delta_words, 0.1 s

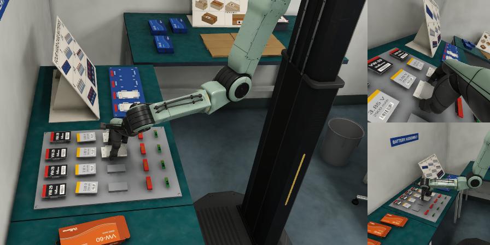R -170 885 1020, -25 97 -6, -22 0 98, 32, tips 20 20 149, 20 89 150, 8 52 81, -14 49 73. Base. Camera 911, 6 59 81, 100 -9 0

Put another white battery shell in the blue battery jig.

R right 1 up 16 away 4 tipaway 0 close 15t501506500i500496499m500501499r500501499 B500500500
